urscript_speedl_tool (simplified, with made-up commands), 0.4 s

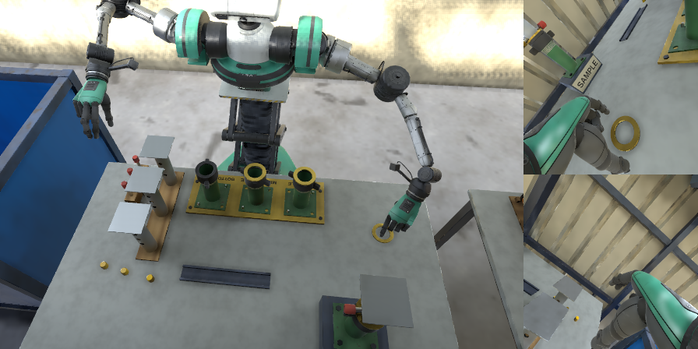R -477 683 663, -2 88 -48, -3 -48 -88, 94, tips 15 -8 124, 24 101 125, 6 102 125, -10 40 66, -21 39 60. L 433 1016 516, -1 100 -1, 66 1 75, 60, tips 15 4 124, 15 -98 125, 6 -44 74, -9 -40 66, -21 -39 60. Base. Camera 1074, -1 81 58, 100 1 0

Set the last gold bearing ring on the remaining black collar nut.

right: speedl(in_tool([0.000, 0.000, 0.000, 0.00, 0.00, 0.00]), a=5)
right: rq_move(3)
right: set_thumb([0.000, 0.000, 0.000])
right: set_index([0.000, 0.000, 0.000])
right: set_middle([0.000, 0.000, 0.000])
right: set_ring([0.000, 0.000, 0.000])
right: set_little([0.000, 0.000, 0.000])
left: speedl(in_tool([0.003, -0.016, 0.042, 0.00, 0.00, 0.00]), a=5)
left: rq_move(95)
left: set_thumb([0.000, 0.000, 0.000])
left: set_index([0.000, 0.000, 0.000])
left: set_middle([0.000, 0.000, 0.000])
left: set_ring([0.000, 0.000, 0.000])
left: set_little([0.000, 0.000, 0.000])
set_base([0.000, 0.000, 0.000])
